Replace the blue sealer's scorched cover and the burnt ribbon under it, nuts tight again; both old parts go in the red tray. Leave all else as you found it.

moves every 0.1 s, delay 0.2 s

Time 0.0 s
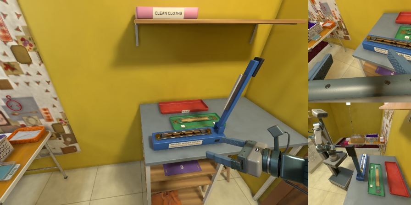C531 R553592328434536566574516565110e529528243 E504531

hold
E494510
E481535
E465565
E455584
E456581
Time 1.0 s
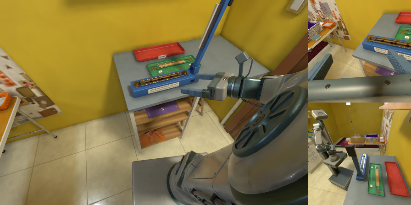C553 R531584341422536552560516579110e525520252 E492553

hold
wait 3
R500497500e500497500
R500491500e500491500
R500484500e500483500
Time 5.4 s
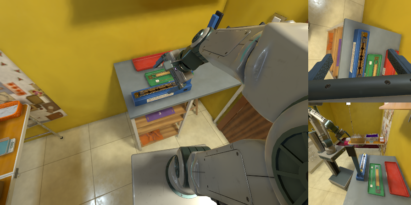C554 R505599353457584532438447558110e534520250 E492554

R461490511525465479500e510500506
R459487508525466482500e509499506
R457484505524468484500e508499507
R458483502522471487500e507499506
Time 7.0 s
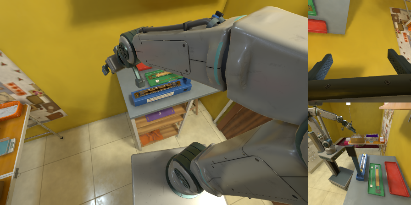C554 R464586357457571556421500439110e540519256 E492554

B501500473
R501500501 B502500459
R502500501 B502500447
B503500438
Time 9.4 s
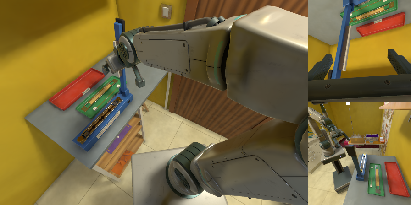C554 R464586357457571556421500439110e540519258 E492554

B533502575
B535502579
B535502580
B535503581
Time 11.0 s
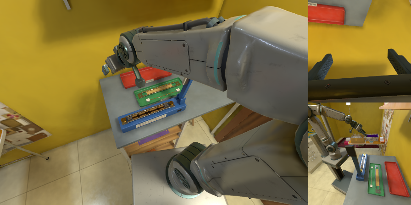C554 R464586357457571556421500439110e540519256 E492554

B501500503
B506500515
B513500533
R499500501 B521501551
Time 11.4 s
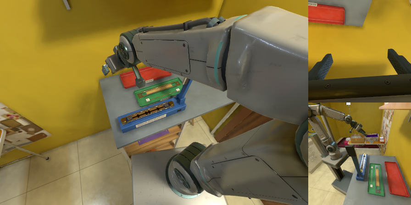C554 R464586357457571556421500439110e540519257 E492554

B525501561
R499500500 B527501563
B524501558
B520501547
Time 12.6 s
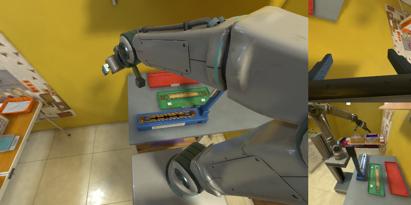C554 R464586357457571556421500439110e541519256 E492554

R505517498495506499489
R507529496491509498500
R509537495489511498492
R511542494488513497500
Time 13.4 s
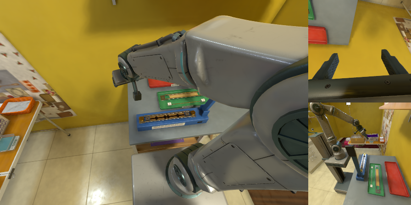C554 R470612353476586545407492465077e531518264 E492554

R511541493488514498492
R511541493488514498500
R511541492487513497494
R510541492487513497500
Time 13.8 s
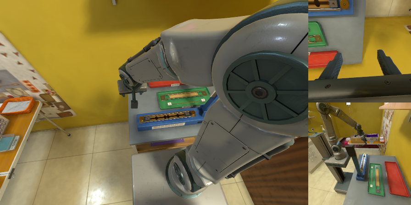C554 R474627351485593535402491484069e526518275 E492554

R509541492487514498492
R510541492488514498500
R510541492488513497492
R510540492488513497500
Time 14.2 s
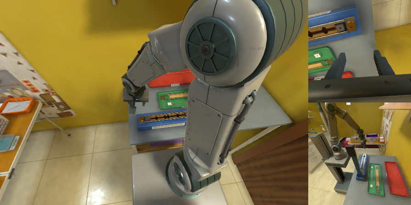C554 R479646347495598517400494507047e520521291 E492554

R509538493488513498497
R507531494490511498500
R505522496493508499500
R502511497496504499500
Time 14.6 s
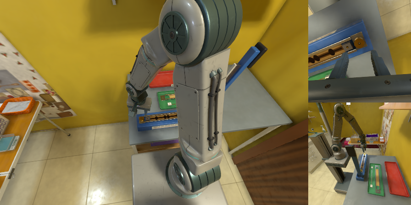C554 R482660344499600503403499523044e515527306 E492554

hold
R500500500500500500500
hold
hold
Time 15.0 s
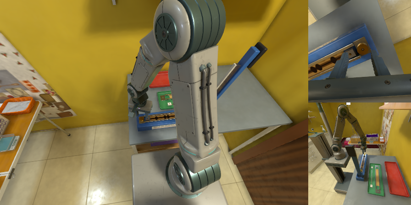C554 R482663344500600500404500526044e514528310 E492554

R499504501500500500497
R498509501500500500492
R496515502
R496518502
R497516501
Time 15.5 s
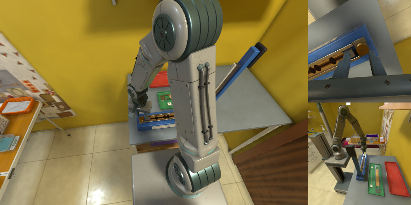C554 R482665344500600500404500526036e512530312 E492554

R499512500
R500507499
R500504500500498500475
R500501500500487500500
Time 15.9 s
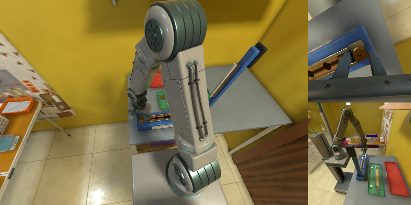C554 R481671344500600500404500526036e508533316 E492554

R500500500500474500500
R500500500500460500500
R500500500500450500500
R500500500500444500500
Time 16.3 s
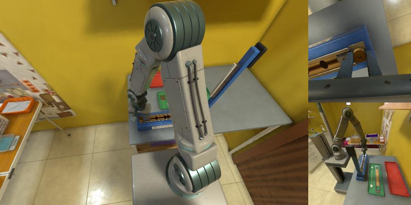C554 R481672344500600500400500502025e510534318 E492554

R500500500500443500500
R500500500500443500500
R500500500500443500500
R500500500500443500500
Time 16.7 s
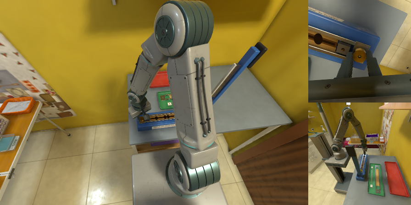C554 R481672344500600500427500431025e516535322 E492554

R500500500500443500500
R500500500500443500500
R500500501500445500500e520509515
R500500501500453499500
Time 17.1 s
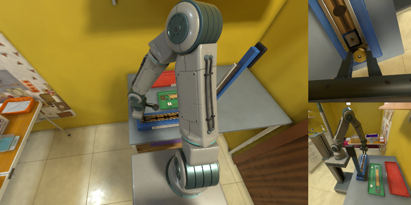C554 R481672344500600500500500400025e523537326 E492554

R500500501500465500500
R500500501500480500500
hold
hold
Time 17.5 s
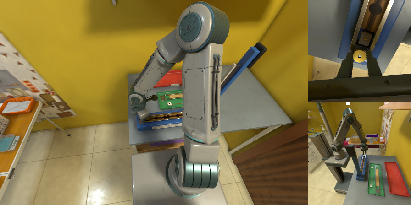C554 R481672344500600500556500417025e529540330 E492554

hold
R500501501500513500511
R500501501500528500500
R500500500500543500500
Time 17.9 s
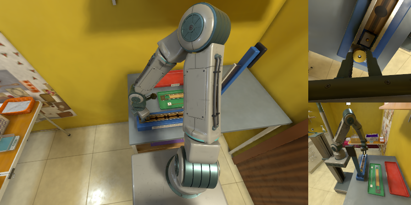C554 R481672344500600500558500419025e528540330 E492554

R500499499500552500500
R501499499500557500500
R500500500500558500500
R500500500500558500500
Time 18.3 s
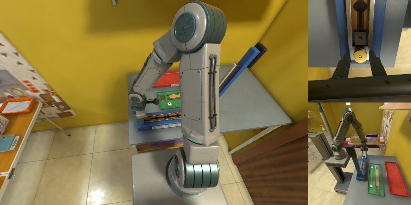C554 R481672344500600500500500400036e522537326 E492554

R500500500500558500500
R500500500500558500500
R500500500500558500500
R500500500500557500500e488497490
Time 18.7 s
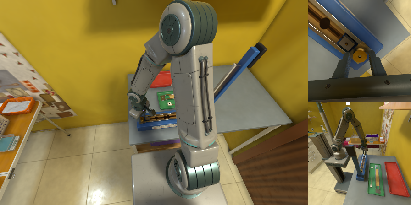C554 R481672344500600500427500432036e514535321 E492554

R500499500500557500500
R500500500500558500500
R500500500500558500500
R500500500500558500500
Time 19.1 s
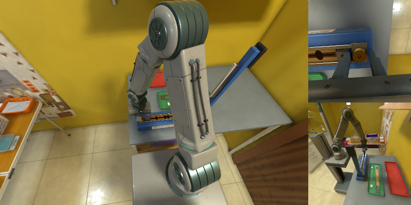C554 R481672344500600500400500507036e509533317 E492554

R500500500500557500500
R500500500501557500500
R500500499500557500500
R500499499500558500500
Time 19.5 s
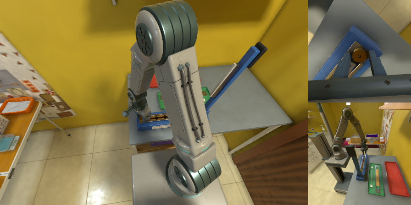C554 R481672345500600500437500578036e502533312 E492554

R501500500500556500500
R500500500500547500500e490501494
R500500500500534500475
R500500500500508500500
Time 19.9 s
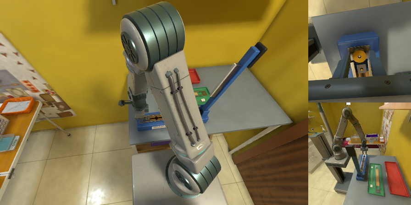C554 R481672344500600500519500598036e497533309 E492554

R501500500500482500500
R501500500500460500500
R501500500500448500500
R501500500500442500500
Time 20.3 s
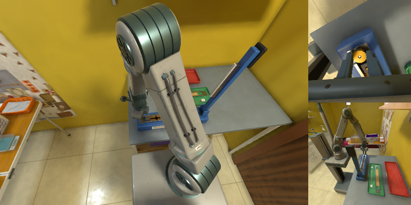C554 R481672344500600500514500599025e498533310 E492554

R501500500500441500500
R501500500500442500500
R500500501500442500500
R500500501500442500500e517501512
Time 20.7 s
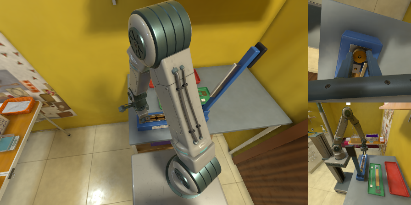C554 R481672344500600500438500578025e504533313 E492554

R500500501500442500500
R500500501500442500500
R500500501500442500500
R500500501500442500500
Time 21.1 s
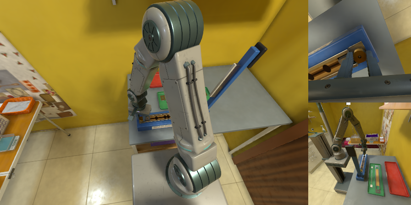C554 R481672344500600500400500508025e510534318 E492554

R500500501500442500500
R500500501500443500500
R500500501500443500500
R500500501500442500500e519506514
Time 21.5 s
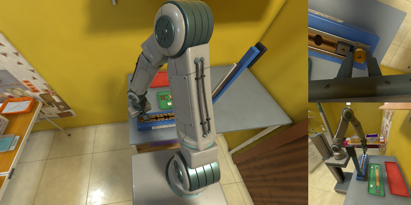C554 R481672344500600500426500433025e516535322 E492554

R500500501500442500500
R500500501500442500500
R500500501500444500500
R500500501500452500500
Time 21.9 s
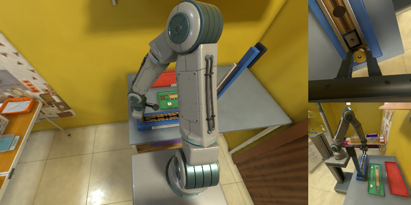C554 R481672344500600500499500400025e524537327 E492554

R500500500500464500500
R500500500500480500500
hold
hold
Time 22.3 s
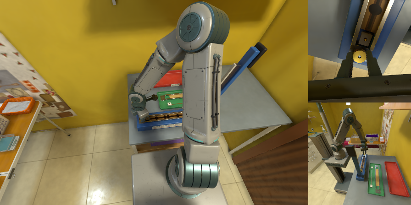C554 R481672344500600500556500417025e528540330 E492554

hold
R500500500500512500511
R500500500500527500500
R500500500500542500500e489495493
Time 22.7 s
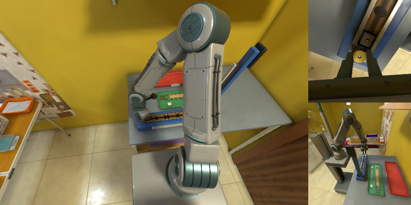C554 R481672344500600500558500418030e528539330 E492554

R500500500500552500500
R500500500500557500500
R499500500500557501500
R500500500500558500500
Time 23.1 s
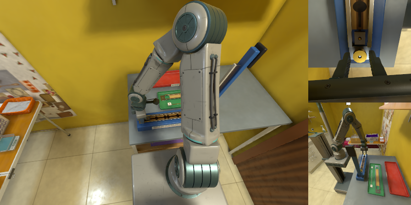C554 R481672344500600500499500400036e522537326 E492554

R501500500500558500500
R500499500500558500500
R500500499500557500500
R500500500500557500500
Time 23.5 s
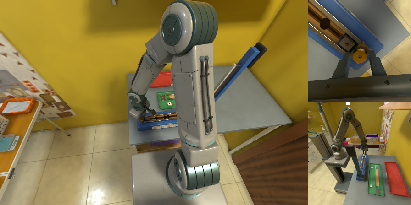C554 R481672344500600500427500432036e515535321 E492554

R500500500500558500500
R500499500500558500500
R500500500500558500500
R500500500500557500500
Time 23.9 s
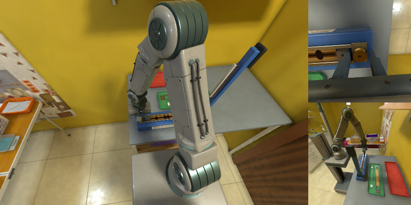C554 R481672344500600500400500508036e508533316 E492554

R500500500500557500500e488500491
R500500499500557500500
R500500500500558500500
R500500500500558500500
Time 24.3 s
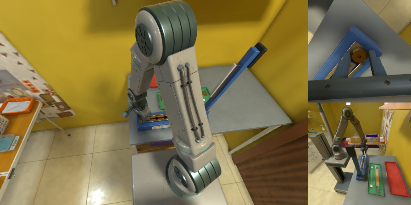C554 R481672344500600500445500584036e503533313 E492554

R500500500500556500500
R501500499500547500500
R500500500500534500475
R500500500500507500500
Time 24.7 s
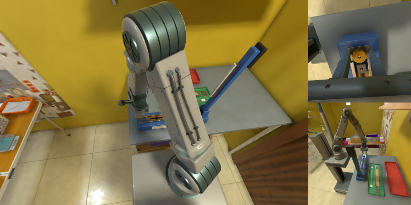C554 R481672344500600500512500599036e497533309 E492554

R500500500500481499500
R500500500500460500500
R500500500500448500500e516499511
R500500500500443500500
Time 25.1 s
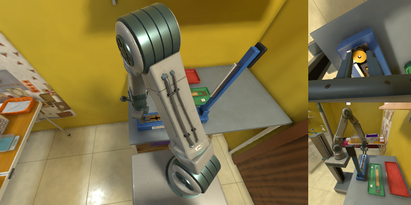C554 R481672344500600500513500599026e498533309 E492554

R501500500500442500500
R501500501500442500500
R501500501500442500500
R500500501500443500500
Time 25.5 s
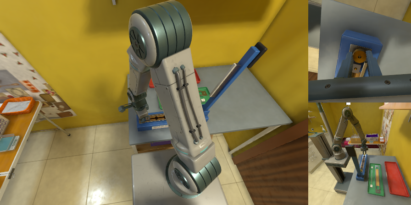C554 R481672344500600500438500578025e504533313 E492554

R500500501500443500500
R500500501500442500500
R500500501500442500500
R500500501500442500500e518503513
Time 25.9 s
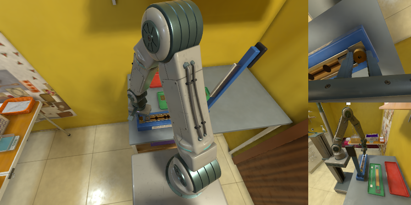C554 R481672344500600500400500508025e510533317 E492554

R500500501500442500500
R500500501500442500500
R500500501500443500500
R500500501500443500500
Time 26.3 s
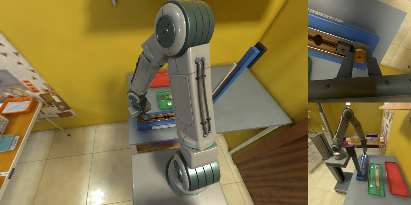C554 R481672344500600500426500432025e517535322 E492554

R500500501500442500500
R500500501500442499500
R500500501500444499500
R500500501500453500500e518509513
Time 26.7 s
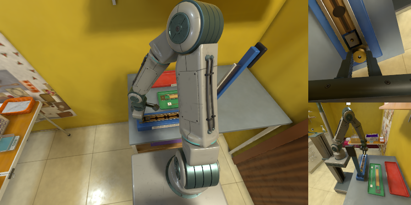C554 R481672344500600500499500400025e524537327 E492554

R500500500500464500500
R500500500500480500500
R500500500500492500500
hold
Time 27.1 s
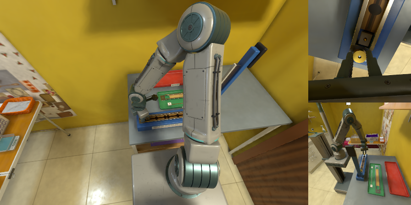C554 R481671344500600500557500418025e529540330 E492554

hold
R500500500500513500511
R500500500500527500500
R500500500500542500500
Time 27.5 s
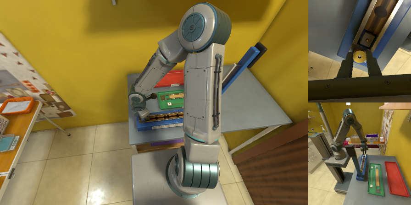C554 R481671344500600500558500419025e529540330 E492554

R500500500500552500500
R500500500500557500500
R500500500500558500500
R500499500500558500500
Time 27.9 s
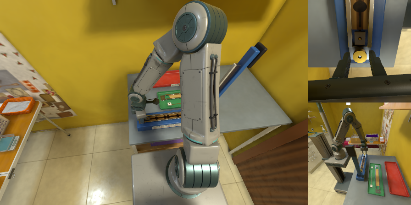C554 R481672344500600500500500400036e522537326 E492554

R500499500500558500500
R500500500501558500500
R500500500500558500500
R500500499500557501500
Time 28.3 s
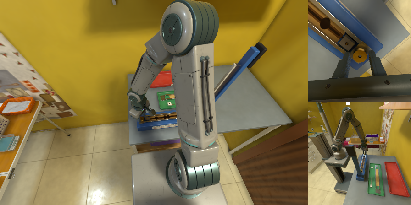C554 R481671345500600500426500432036e515534321 E492554

R500500500500557500500e488498491
R500500500500557500500
R500500500500558500500
R500500500500558500500
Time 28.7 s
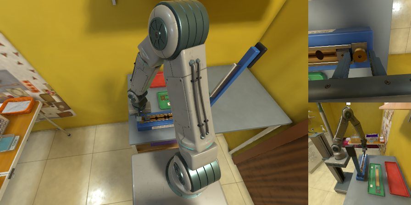C554 R481671344500600500402500517036e509533317 E492554

R500500500500558500500
R500499500500557500500
R500499499500557500500
R500500499500557500500
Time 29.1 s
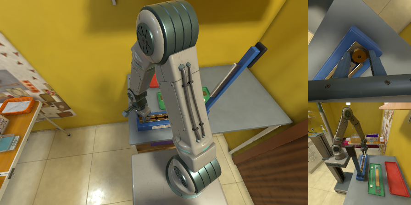C554 R481671345500600500438500578036e503533312 E492554

R500500500500556500500
R500500500500547500500
R500500500500534500475
R501500500500508500500
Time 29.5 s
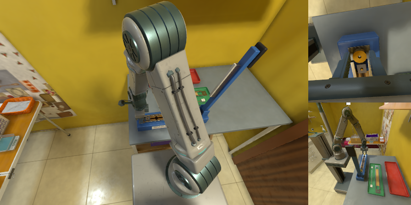C554 R481671344500600500512500599036e497533308 E492554

R501500500500482500500e506499505
R501500500500460500500
R501500500500448500500
R501500500500442500500
